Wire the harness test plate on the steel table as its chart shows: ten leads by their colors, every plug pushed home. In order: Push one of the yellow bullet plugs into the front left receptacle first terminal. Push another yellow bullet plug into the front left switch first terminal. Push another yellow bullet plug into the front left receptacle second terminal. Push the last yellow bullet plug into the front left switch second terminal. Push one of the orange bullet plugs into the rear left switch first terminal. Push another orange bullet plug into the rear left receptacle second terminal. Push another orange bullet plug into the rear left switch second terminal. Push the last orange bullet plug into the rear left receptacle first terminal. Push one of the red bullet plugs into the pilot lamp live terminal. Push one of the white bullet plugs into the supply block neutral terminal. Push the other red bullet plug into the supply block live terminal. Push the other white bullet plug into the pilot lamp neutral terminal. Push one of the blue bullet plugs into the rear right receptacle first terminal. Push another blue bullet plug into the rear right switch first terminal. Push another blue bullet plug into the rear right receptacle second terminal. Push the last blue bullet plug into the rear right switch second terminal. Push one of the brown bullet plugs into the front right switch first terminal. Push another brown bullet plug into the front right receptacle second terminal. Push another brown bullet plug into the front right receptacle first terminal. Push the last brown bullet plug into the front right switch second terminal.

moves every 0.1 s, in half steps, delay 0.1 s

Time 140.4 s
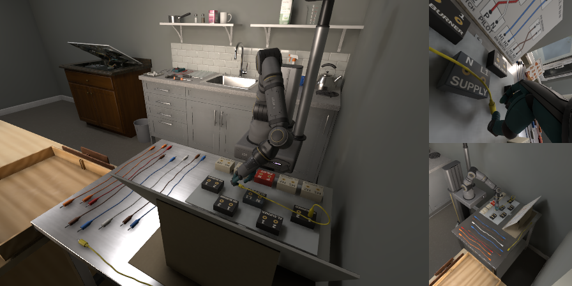C529 R527629398487596526410500457008t514525591i515554592m505537562e551533460

R500508500i501495500
Ri501495500
Rt500501500i500495500
Rt500498500i500499500
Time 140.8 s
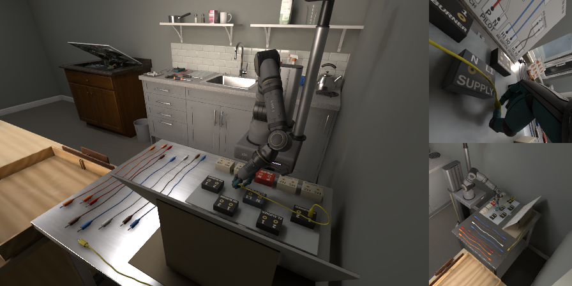C529 R527630398488596526410500457003t514527591i515549592m505537562e550534460

Rt500501498i500498498
Rt501505497i501495497m500500497
Rt501507496i501493496
hold
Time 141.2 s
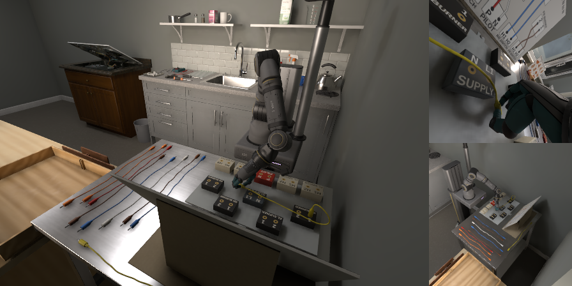C529 R527630398488596526410500457003t515527590i515548591m506537560e550534460

Rt501509496i502492496m500500497
hold
Rm500500497
Rt501509496i501491495
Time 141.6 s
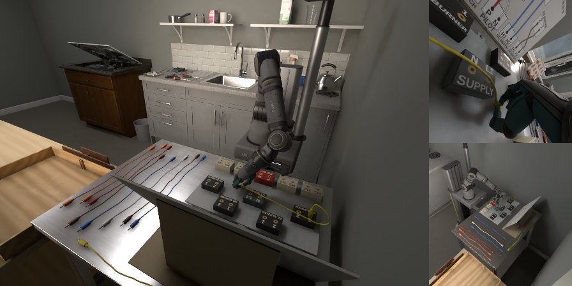C529 R527630398488596526410500457002t515528590i517548592m506537557e550534460

Rm500500498
Rm500500498
hold
Rt501507497i498493496m500500498
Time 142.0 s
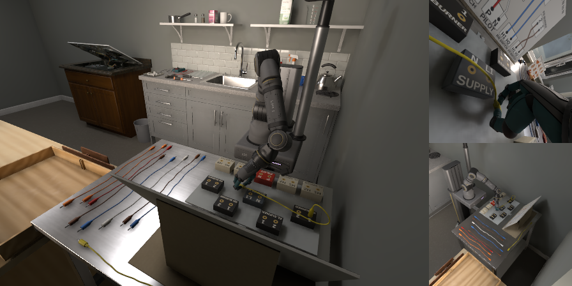C529 R527630398488596526410500457002t515528590i519547592m506537555e550534460

Rt501505498i497495497m500501498
Rt501504499i498496498m500501499
hold
hold
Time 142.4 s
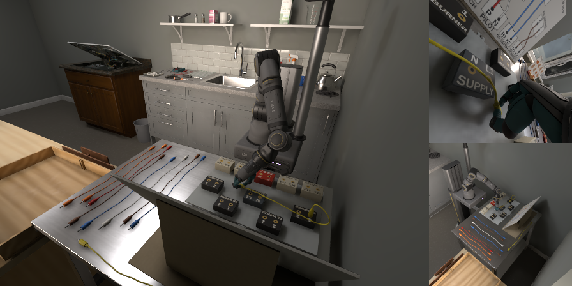C529 R527630398488596526410500457003t515527591i515547592m506538553e550534460

R498484501t501505498
R498464501
R498422501
R500386500499500498500i501495498
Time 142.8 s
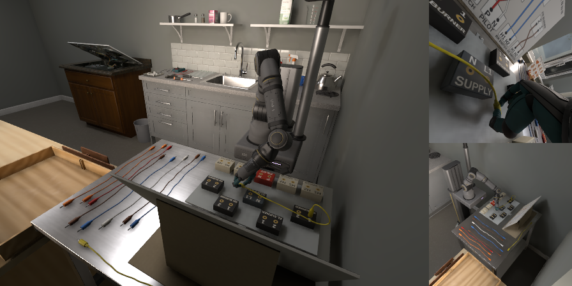C529 R527625398488596526410500457003t515527591i515547592m506538553e551532463

R504350499499496496500
R512336499499490491500t501507497i501494497
R525348497498480480500
R541378495496468471500t501509496i501493496
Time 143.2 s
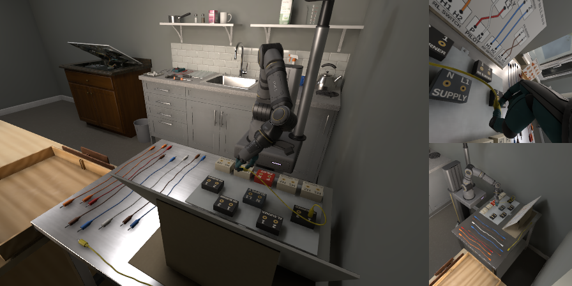C529 R529601398490597524412503453003t515527591i515547592m506538553e558527475

R557424493496454456500t501509495i501492495
R573460492493442446500t500507497i501493497
R589484487491430433500
R585494485489434437500t499501502i500500502m500499510
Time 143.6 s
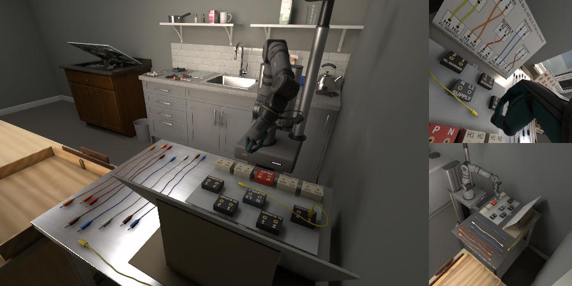C529 R540592397510597522432523430000t515533589i516542590m506538553e562526483

R558498488492454454500t499503502
hold
R506500498499492491500t500501500
Rt500502498i500497498m500500499
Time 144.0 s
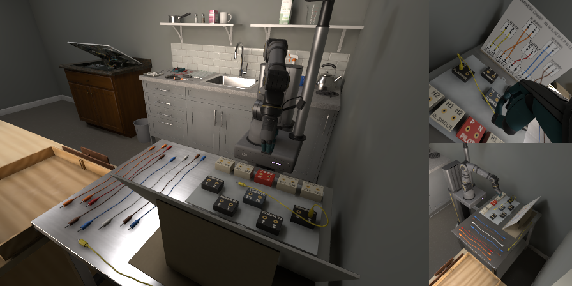C529 R548591396524594522453531418000t514534591i516543592m506537563e562525484

Rm500500497
hold
R496502501501500502500t501501499
R490506503501502509500t501498500i500503500m500499500
